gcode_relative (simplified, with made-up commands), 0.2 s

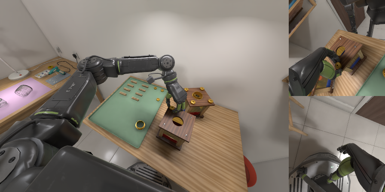R -63 -312 445, 37 52 -77, -37 -67 -64, 96, tips 15 -12 123, 21 106 124, 4 106 125, -13 107 122, -28 104 102. L 414 -16 1016, 0 1 -100, 52 86 1, 25, tips 15 -28 123, 24 -66 124, 6 -70 125, -10 -42 57, -22 -42 51. Base. Head 19 48. Camera 95 25 1423, 63 22 -74, 32 -95 0

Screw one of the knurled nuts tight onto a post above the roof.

T2 G91 G1 X-1.0 Y0.3 Z-0.1 A0.0 B0.0 C20.1 S29.1
T2 M100 (index) 0.0 -2.1 1.0
T2 M100 (ring) 0.0 0.3 4.4
T2 M100 (little) 0.0 0.3 3.2
